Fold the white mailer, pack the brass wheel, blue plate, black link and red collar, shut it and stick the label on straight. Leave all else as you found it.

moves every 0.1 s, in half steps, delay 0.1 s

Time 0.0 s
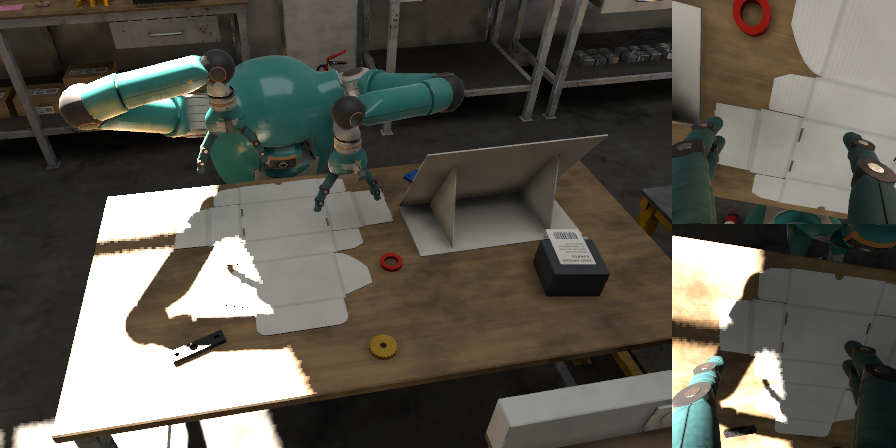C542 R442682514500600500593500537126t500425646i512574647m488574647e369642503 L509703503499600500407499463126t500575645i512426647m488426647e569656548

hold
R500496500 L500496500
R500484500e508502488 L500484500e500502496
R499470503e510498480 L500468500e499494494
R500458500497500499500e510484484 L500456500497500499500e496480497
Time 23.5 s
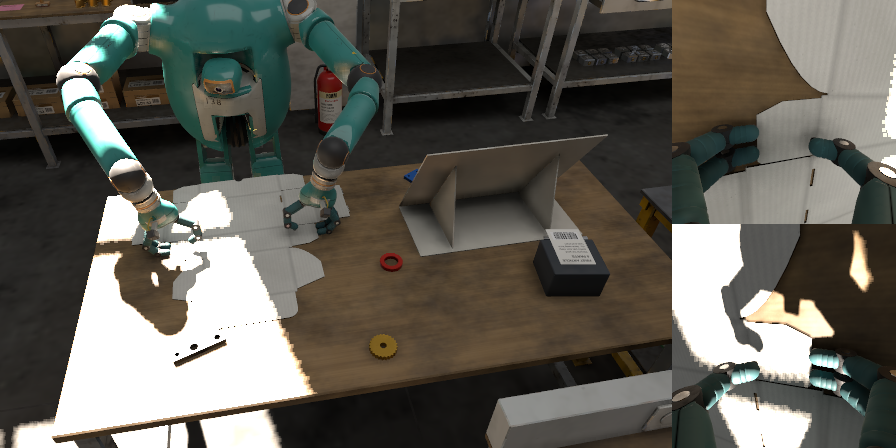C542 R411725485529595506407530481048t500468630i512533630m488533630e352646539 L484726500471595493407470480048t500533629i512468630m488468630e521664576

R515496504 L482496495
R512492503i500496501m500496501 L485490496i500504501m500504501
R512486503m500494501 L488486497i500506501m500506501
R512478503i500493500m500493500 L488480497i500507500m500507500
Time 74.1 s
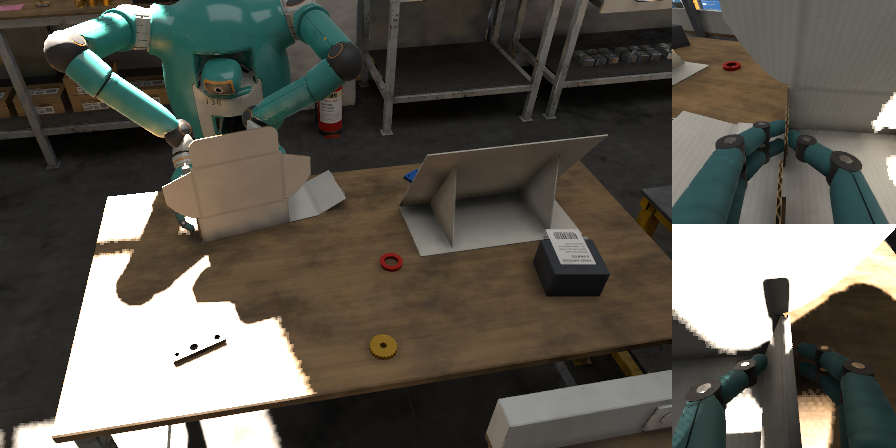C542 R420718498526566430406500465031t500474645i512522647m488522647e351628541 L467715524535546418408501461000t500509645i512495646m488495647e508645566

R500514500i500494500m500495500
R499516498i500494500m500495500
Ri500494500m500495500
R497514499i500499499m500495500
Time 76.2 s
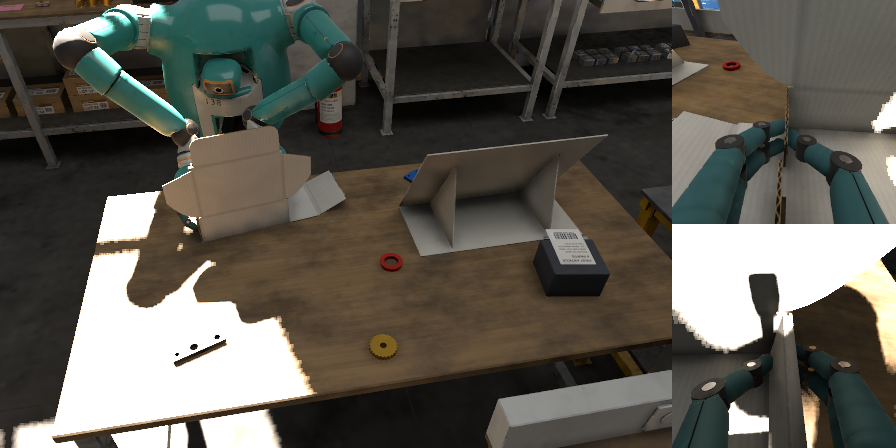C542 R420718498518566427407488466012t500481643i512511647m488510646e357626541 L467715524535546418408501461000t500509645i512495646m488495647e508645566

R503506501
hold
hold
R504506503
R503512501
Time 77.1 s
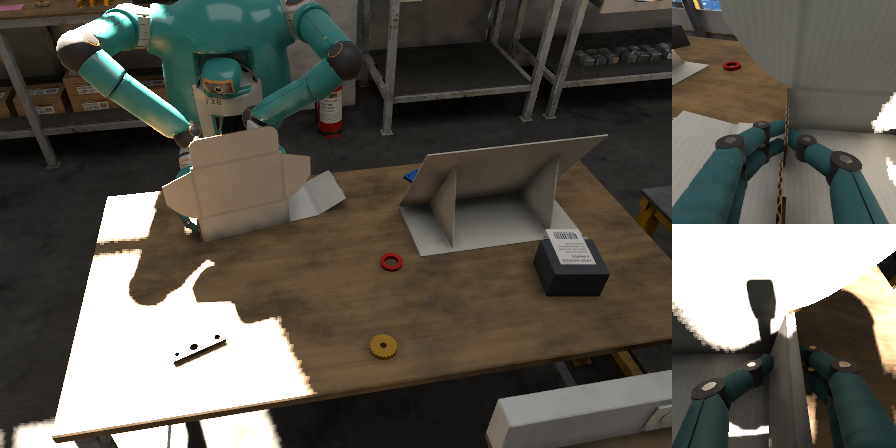C542 R420719498517565426407486466011t500482643i512511647m488509646e358628540 L467715524535546418408501461000t500509645i512496646m488495647e508645567

R503532501500498500500
R502534499
R502532499497496499500
hold
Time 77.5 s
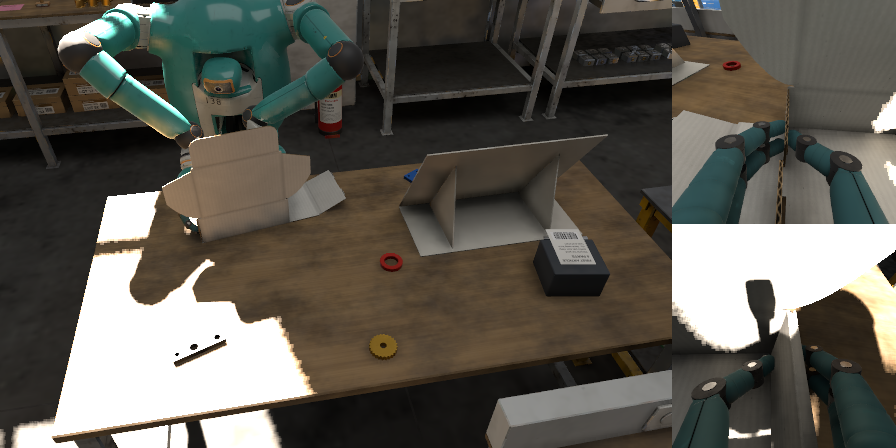C542 R420720498517564425407486467011t500483642i512513647m488511646e359629540 L467715524535546418408501461000t500509645i512496646m488495647e508645567

R499530498
R499532498499496498500
hold
R501530497
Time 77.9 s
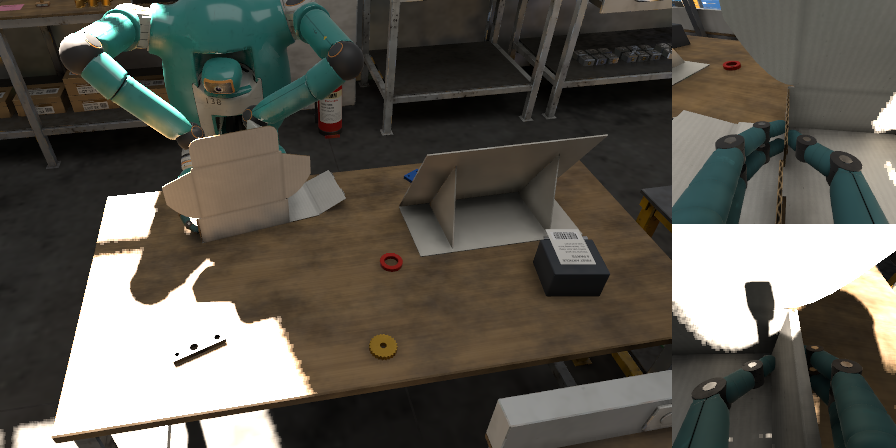C542 R421720498516563424407485467011t500484642i512513647m488511646e359629540 L467715524535546418408501461000t500509645i512496646m488495647e508645566

R499528498498494496500
R499528498
hold
hold
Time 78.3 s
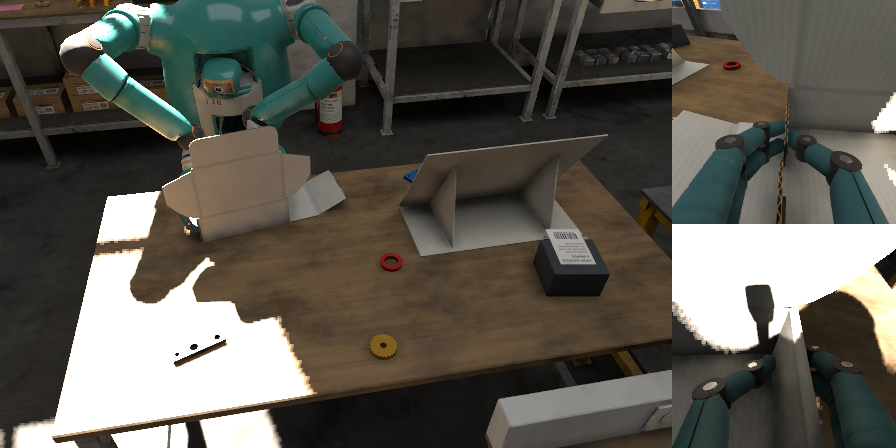C542 R421720498516563424406485468011t500484642i512514647m488512646e359630540 L467715524535546418408501461000t500509645i512496646m488495647e508645566

R499520498499496498500t500505499i500490497m500493498
R500512500500498500500t500499500i500499500m500499500
R500506500t500499500i500501500m500501500
R499502498501498497500t500498500i500502500m500502500
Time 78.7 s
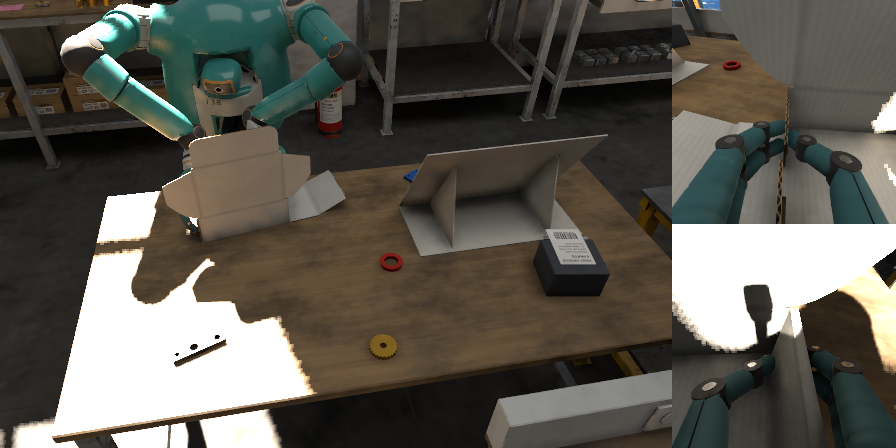C542 R421720498515563424406484468015t500482642i512515648m488513647e360630540 L467715524535546418408501461000t500509645i512496646m488495647e508645566

R499498498t500498500i500503499m500503499
R499496498
R494488505504496500500t500499499
R490484516510496502500m500501500
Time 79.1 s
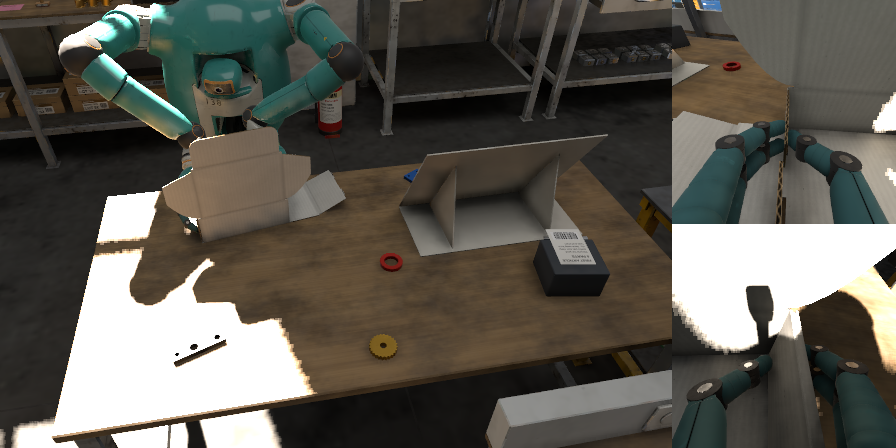C542 R421719498517563424406486468021t500479643i512518647m488516646e359629540 L467715524535546418408501461000t500509645i512496646m488495647e508645566

R486488531507496501500
R484498541
R481502544e492494502
R484506545t500502500
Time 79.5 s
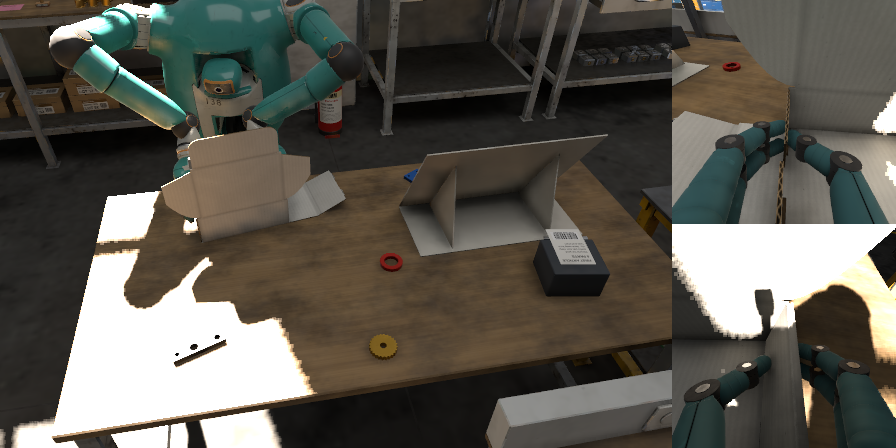C542 R417716505518566427407486465022t500478642i512518647m488516646e355625541 L467715524535546418408501461000t500509645i512496646m488495647e508645566

R485512540
R487520533500500500500
R490528520497500499500
R494530511496500500500
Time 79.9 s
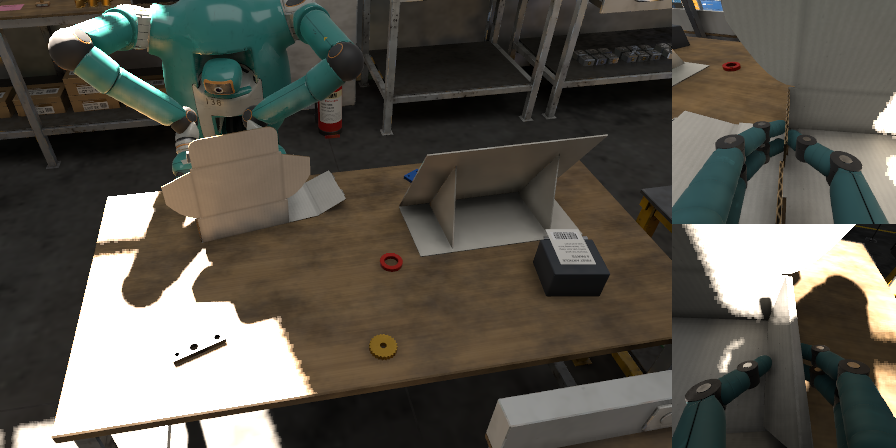C542 R415718513518565426407486465022t500479642i512518647m488516646e354626541 L467715524535546418408501461000t500509645i512496646m488495647e508645566

R496526506
R497520504498498501500t500502499
Ri500499500
Rt500502500
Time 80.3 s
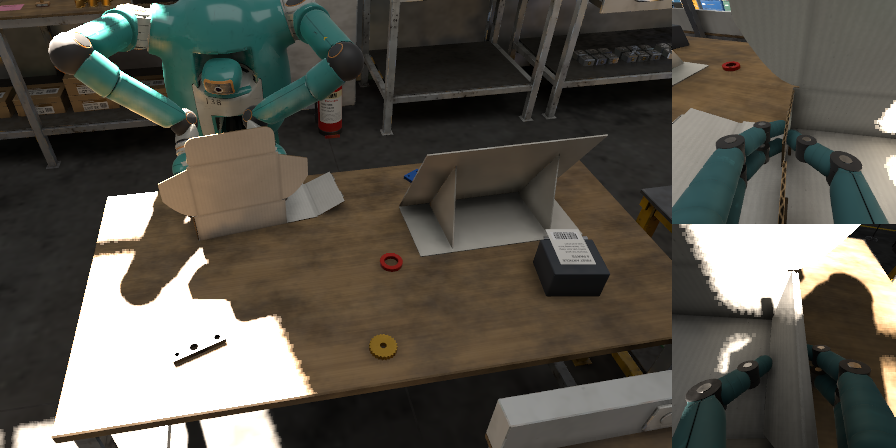C542 R414720514519565427407488465022t500479642i512520647m488517646e353629540 L467715524534546418408501462000t500509645i512496646m488495647e508645566

Ri500498500
R498516501m500499500 L503510496501498497500e492498497
R497516499 L503508496506498499500e491486495
R498516496 L503508496506500499500e491482495
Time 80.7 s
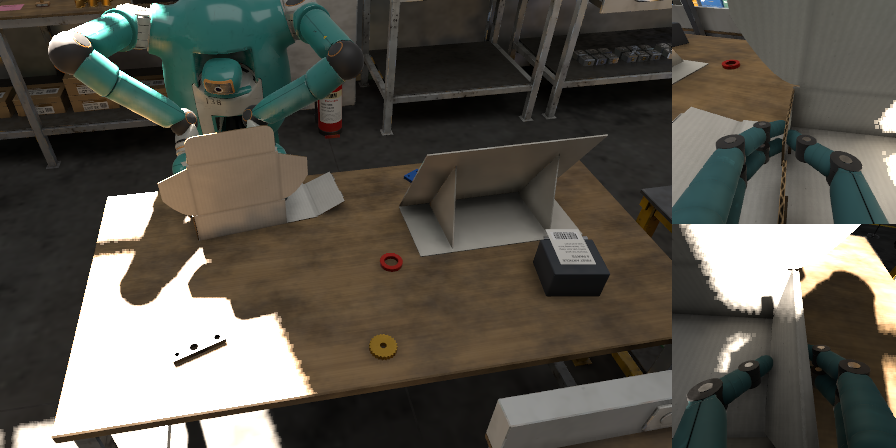C542 R415720514519566427407488465022t500480642i512520648m488517646e353628540 L467715524534548419408501461000t500509645i512496646m488495647e508644566

R499514494i500497500 L504508498506500499500e492484497
R500514491i500497499
R500514487t500500499m500498499 L503508496
R501514484i500496499
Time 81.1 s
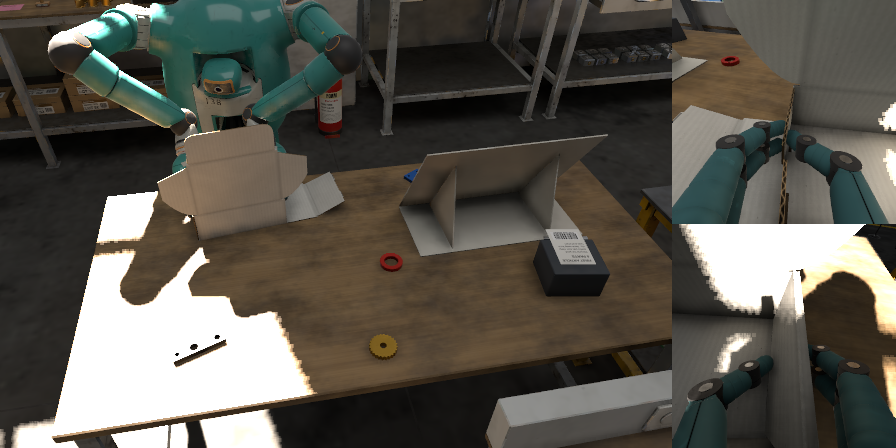C542 R415720514519566427407488465021t500480642i512520648m488517646e353628541 L467715524534550420408502462000t500509645i512496646m488494647e507641566

R502514481
R503514483i500496499m500498500
R502514486
Rt500500501
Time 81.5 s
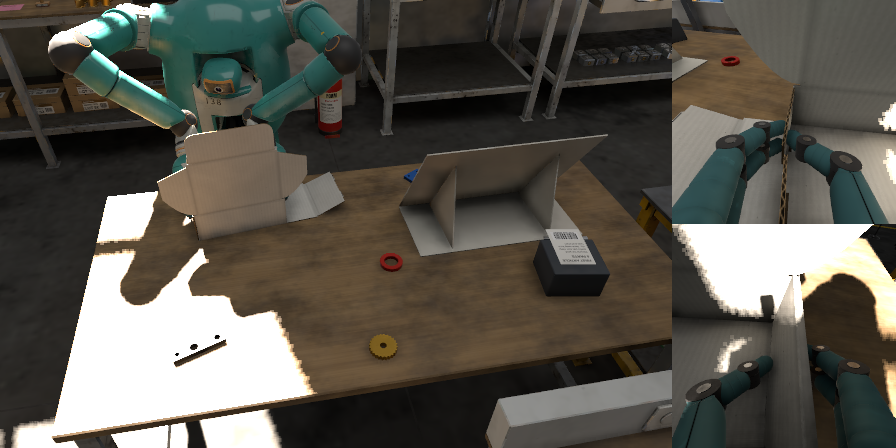C542 R415720512519566427407488465021t500480642i512519647m488517646e353628541 L467715524534550420408502462000t500509645i512496646m488494647e507641566

Ri500496499
hold
hold
R500514491 L503510496499498498500e491500495
R501514488i500495499 L503510496496498497500e483498492
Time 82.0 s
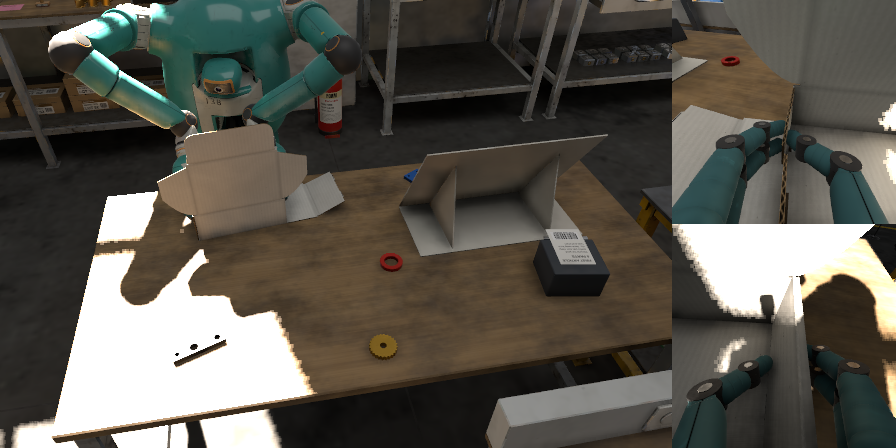C542 R415720512519566427407488465022t500479643i512519647m488517646e353628541 L467715524534550420408501462000t500509645i512496646m488494647e507641566

Rm500498499 L503512496494500496500i500518491m500517491e478500490
L503512496493500494500e475504489
R500514491t500500499m500498499 L505514496493500494500e473506490
R500512491 L505514496490500493500e473508490
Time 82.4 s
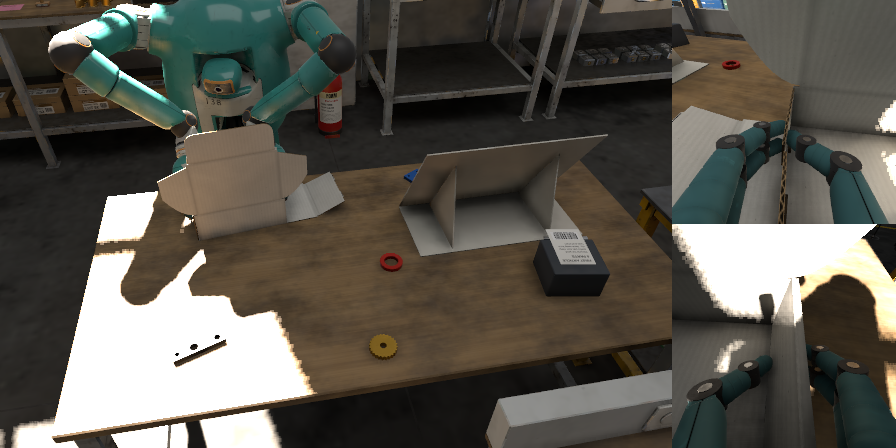C542 R415720511519566427407488465021t500479643i512518647m488516646e353628540 L467715524534546418408501462000t500509645i512496646m488495647e503640565

R501498488494500501500 Li500517491m500518490e479512492
R502484486496502500500 L505516496495498494500
R503480474499506494500e497484504
R506488466504508489500i500498499m500501501
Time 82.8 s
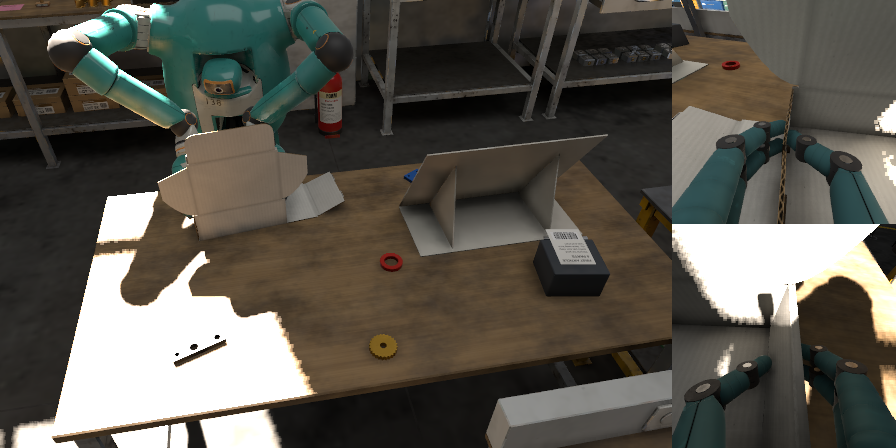C542 R415718509518566427407488466021t500478642i512517647m488515646e353627541 L467715524534545418408500462000t500509645i512496646m488495647e502638564

R508498461504506489500t500501500 L506514495
R512504459503502492500t500502500i500502500
R509504472502500495500i500503501
Ri500503501
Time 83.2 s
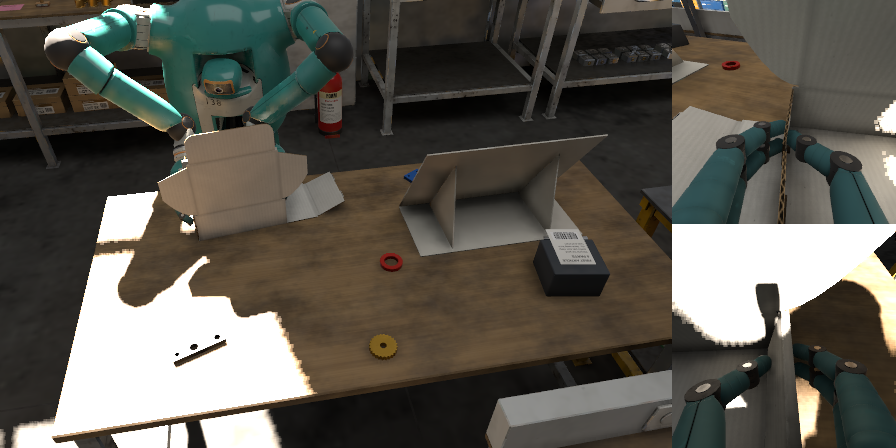C542 R417717502520566428405496470020t500479642i512516646m488517647e351626541 L467715524534545418408500462000t500509645i512496646m488495647e502638564

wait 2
R499504498
Rt500495503i500494499m500496500
Rt500494503m500495500
R501504497i500494500m500495500
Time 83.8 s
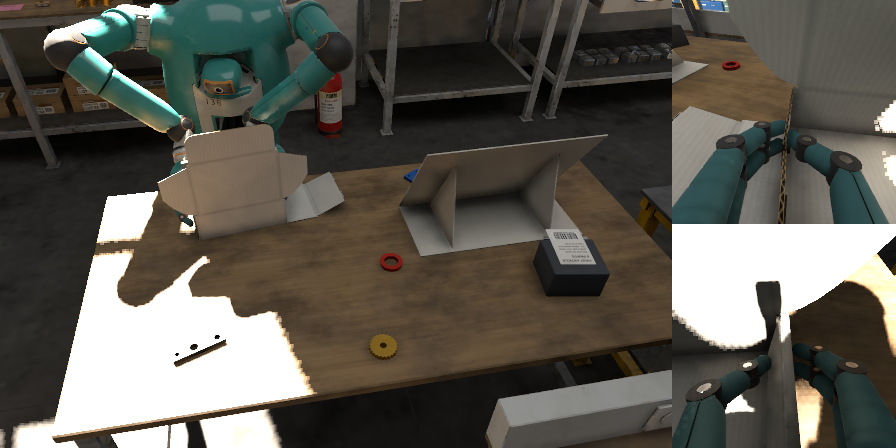C542 R417717501521566428405497470022t500477644i512516647m488515647e351627541 L467715524534545418408500462000t500509645i512496646m488495647e501638564

R501506497i500495500m500495500
R503506496i500501500m500495500
Rt500505499i500496498m500496498
R504504498t500512497i500493497m500493497
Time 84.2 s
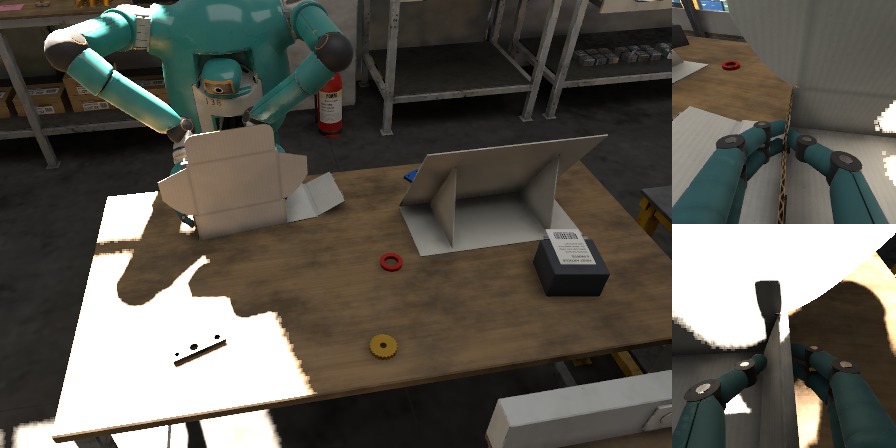C542 R417717501521566428405497470022t500473645i512513647m488512647e351627541 L467715524534545418408500462000t500509645i512496646m488495647e501638564

R503506496t500516495i500488495m500490495
Rm500489495
Rt500509497i500488495m500487495
Rt500505499i500488496m500488495
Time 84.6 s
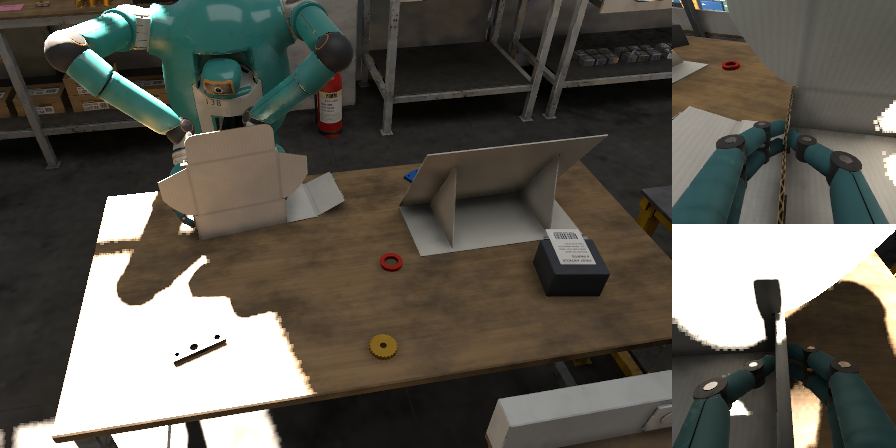C542 R417718500520566428405496470006t500485642i512508645m488508645e351628541 L467715524534545418408500462000t500509645i512496646m488495647e502638564

Rm500488496
R508502503
R508504503t500506498i500489495m500489495
R508508503m500488495
R507514501500498500500t500507498i500489495
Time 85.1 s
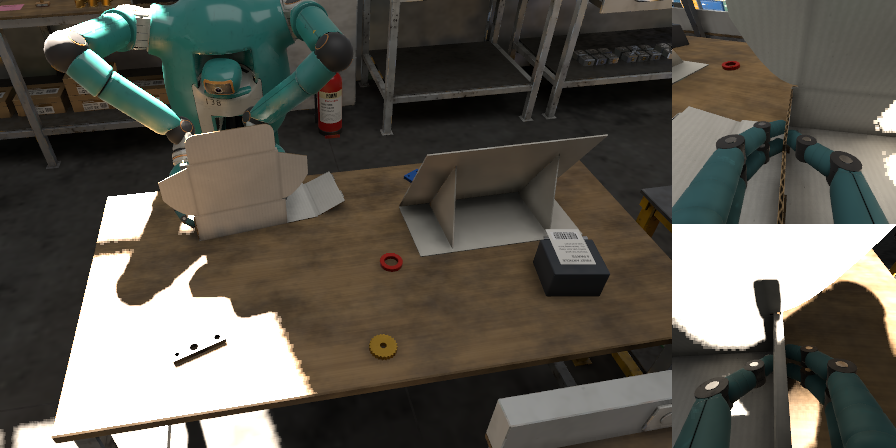C542 R417718500520566428405496470004t500485643i512507645m488506645e351628541 L467715524534545418408500462000t500509645i512496646m488495647e502638564

R507520501
R504526500500498500500
R504530500t500508497i500490496m500490496
R504532500499498498500
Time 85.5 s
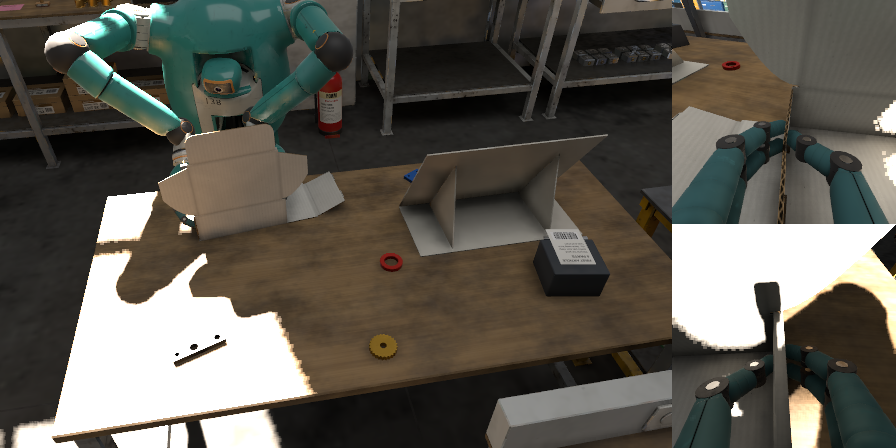C542 R417718500520565427405496470004t500485643i512507645m488506645e351629541 L467715524534545418408500462000t500509645i512496646m488495647e501638564

R504532500
R504534498
R505532497
R505532497493500499500
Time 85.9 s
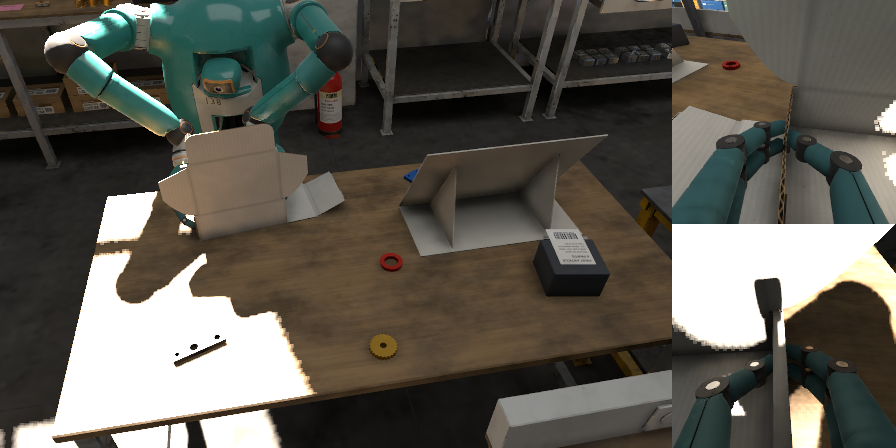C542 R417719500521566428405497470004t500486643i512507645m488507646e351629541 L467715524534545418408500461000t500509645i512496646m488495647e502638564

R505530497
hold
R505530496
R505530496490498498500
hold
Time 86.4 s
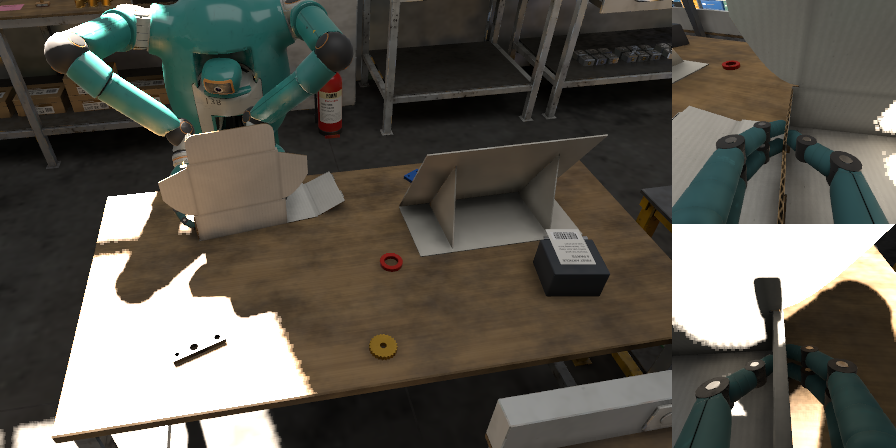C542 R417719500521566428405497470004t500486643i512507645m488507646e351629541 L467715524534545418408500462000t500509645i512496646m488495647e502638564

hold
Rt500510495i500487494m500487494
R505530496490500498500t500515493i500484492m500484492
R504532494488500497500i500483492m500483492
Rt500515493
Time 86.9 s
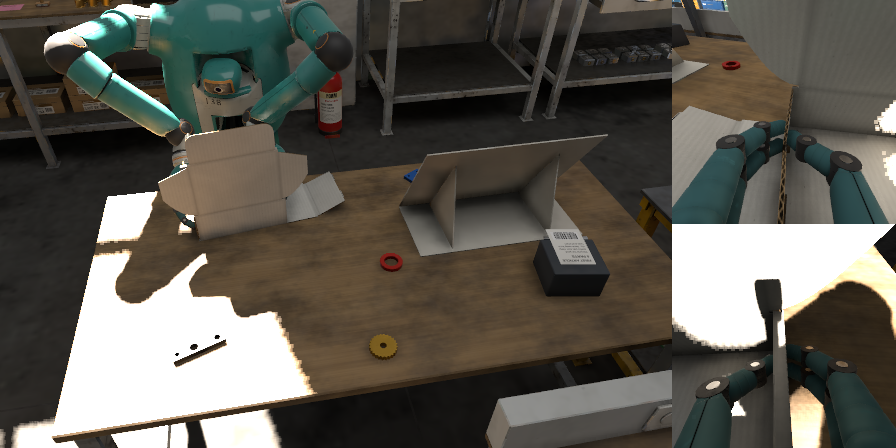C542 R417719500521566428405497470004t500486642i512507645m488507646e350629541 L467715524534545418408500461000t500509645i512496646m488495647e502638564

R503534492488500497500
R503532492485500496500
R505532491483500497500
R504534489
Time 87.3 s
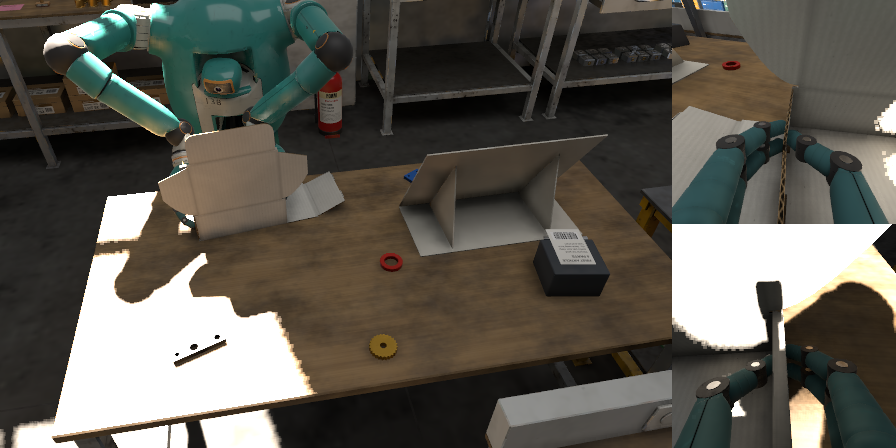C542 R417719500522565427405498470003t500486642i512507645m488507646e350630541 L467715524534545418408500461000t500509645i512496646m488495647e502638564

R504534489481498498500
hold
hold
hold
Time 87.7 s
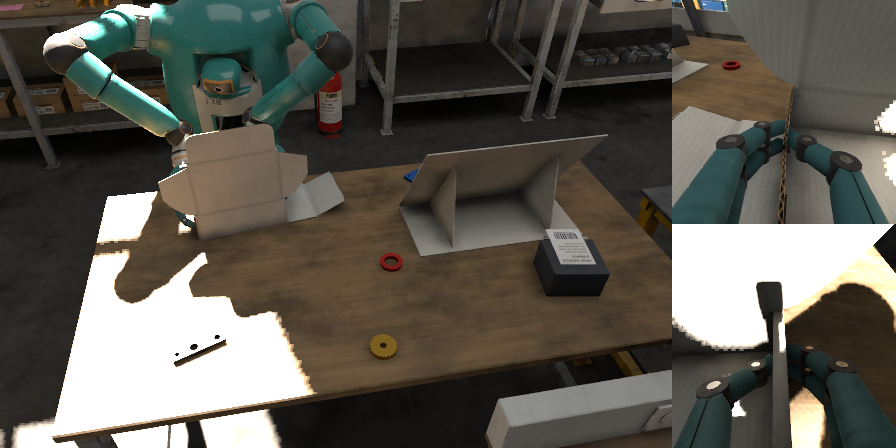C542 R417719500522565427405497469003t500486642i512507645m488507646e350630541 L467715524534545418408500461000t500509645i512496646m488495647e502638564

hold
R504536489
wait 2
R503538488t500510496i500487494m500487494
Rt500505498i500491496m500490496e515546491
R502538486t500502499i500493497m500493497e521540493
R501538484t500501500i500494498m500494498e524538491
R501540484t500499500i500495498m500495498e529534491
R501540484t500498501i500496499m500496499e533532491
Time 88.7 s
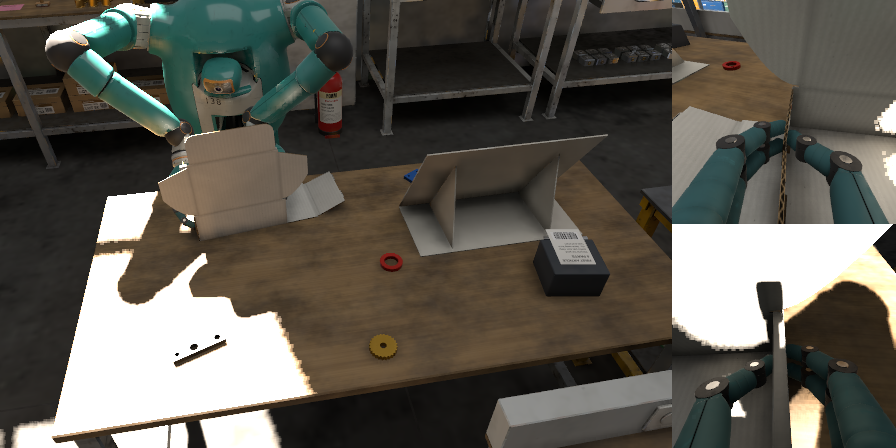C542 R417719500522565427405497469005t500485643i512508646m488507646e352628541 L467715524534545418408500461000t500509645i512496646m488495647e501638564

R501540484i500497499m500497499e527538492
R500540487483502497500t500499500
Rt500499500i500498499m500498499
Rt500499500
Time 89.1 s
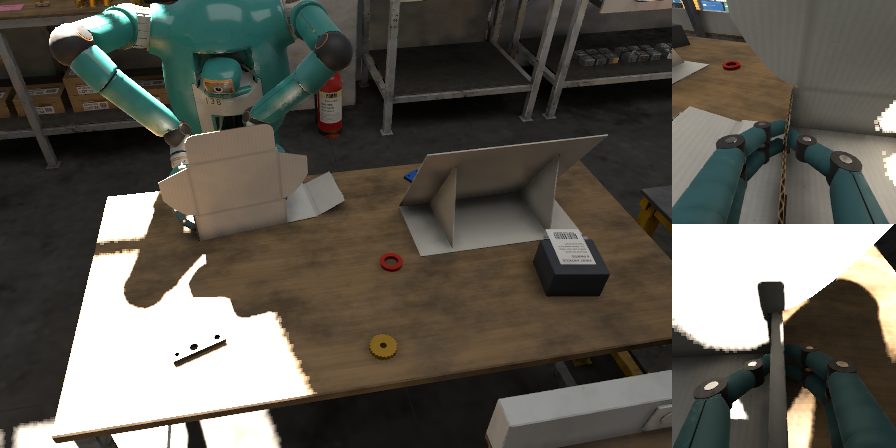C542 R417719499523565427405498468007t500483644i512507646m488507646e354625541 L467715524534545418408500461000t500509645i512496646m488495647e501638564

Ri500497499m500497499
R500538491t500502500i500497499m500496499
R500528496489502501500t500507498i500493498m500493498e500542491
R500516500494502501500t500511496i500491496m500491496e488534492
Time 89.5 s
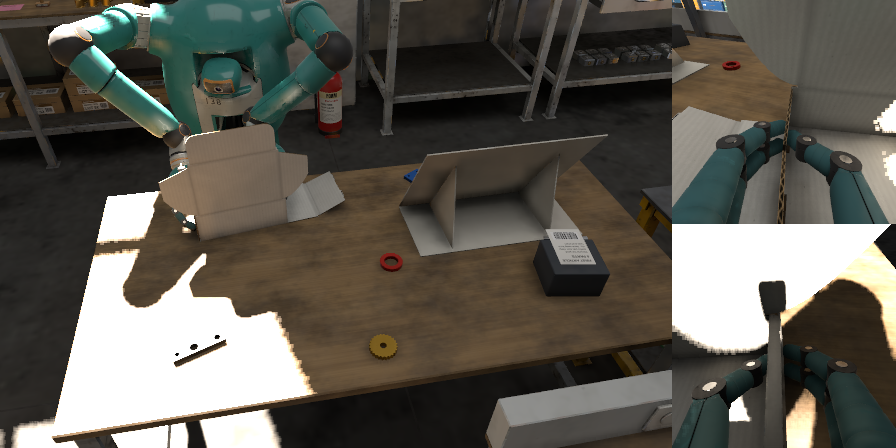C542 R417719499524565427405499468008t500481644i512506645m488506645e354625541 L467715524534545418408500461000t500509645i512496646m488495647e502638564

R498504501495502503500e491522495
R501496502494502505500t500510496i500490496m500490495e504506498
R506496504493502508500m500490496
R511498506493504510500t500511496m500491496
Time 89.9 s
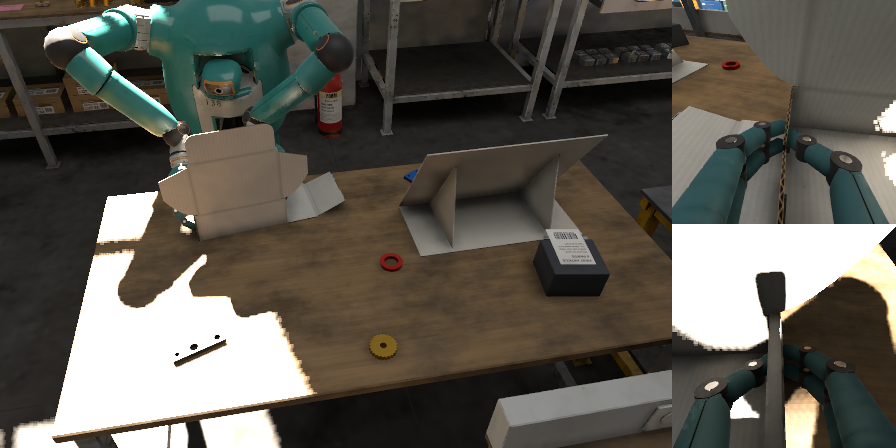C542 R417719499522567429405497468005t500483644i512505645m488505645e352626541 L467715524534545418408500462000t500509645i512496646m488495647e502638564

hold
R509508505
hold
hold
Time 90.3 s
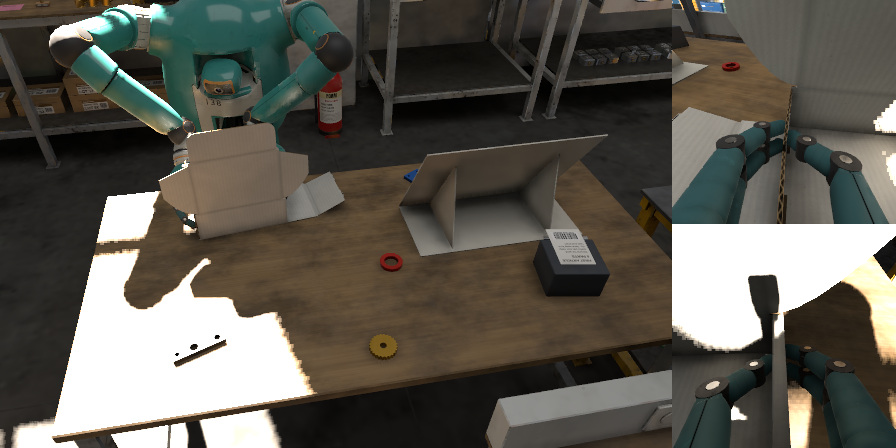C542 R417718499518566427405492469004t500484644i512506646m488505646e355625541 L467715524534544417407500462000t500509645i512496646m488495647e502638564

hold
R508508503
R508514503497500499500
R508518503496500500500
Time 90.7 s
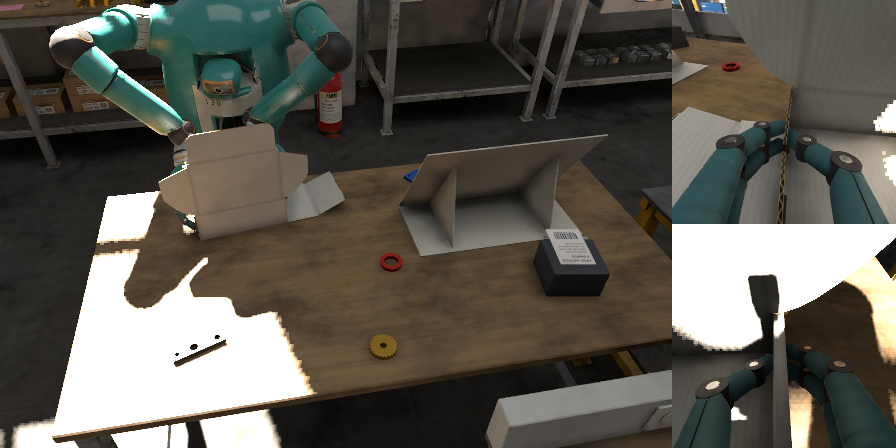C542 R417719499518566427405493469004t500484644i512506646m488505646e355625541 L467715524534544417408500462000t500509645i512496646m488495647e501638564

R508522503
R508528503
R508532503493500499500
R508536503
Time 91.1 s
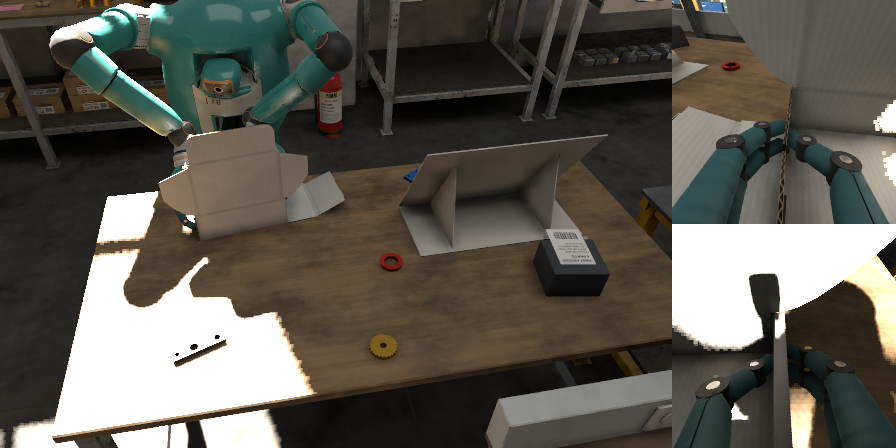C542 R417719499519566428405493469004t500484644i512506646m488505646e355626541 L467715524534545417408500462000t500509645i512496646m488495647e501638564

R507538501491502500500
R507536501488502499500
hold
R507536501487502500500
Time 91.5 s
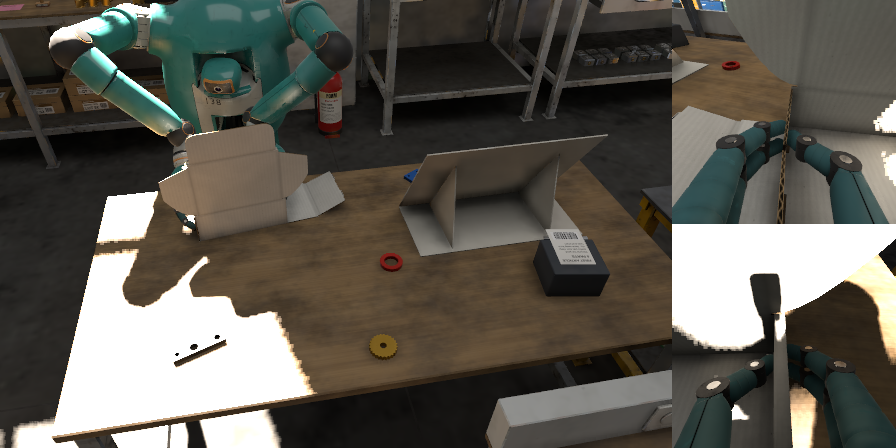C542 R417719499520566428405494469004t500485644i512507646m488506646e354626541 L467715524534545417408500462000t500509645i512496646m488495647e502638564

hold
R508534498485502500500
R508534498484502499500
hold
R508534498
hold
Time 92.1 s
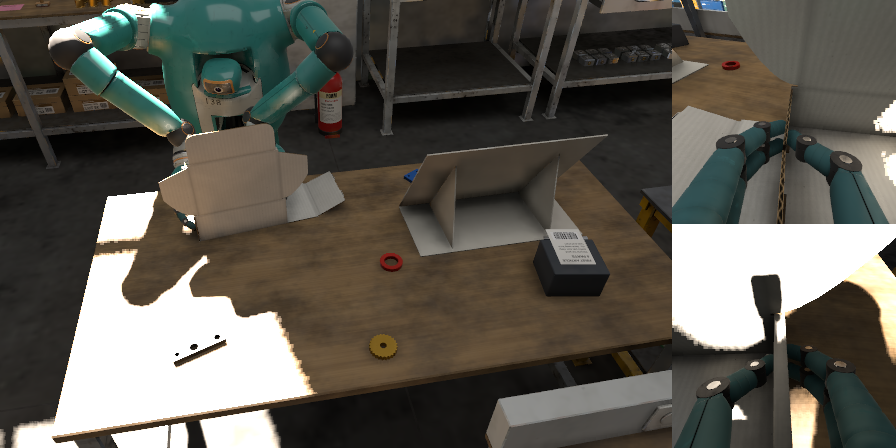C542 R417719499520566428405494469005t500485644i512507646m488506646e354627541 L467715524534545417408500462000t500509645i512496646m488495647e502638564

hold
Rt500507497i500490496m500490496
R509536496t500505498i500491497m500492497
Rt500504498i500492497
R511536495i500493497m500493497
R510538493t500503499
R512538492
R511540490i500493498m500493498
R511540490m500494498
R504504494500500500500t500502500 L504504494500500500500
Rt500502499
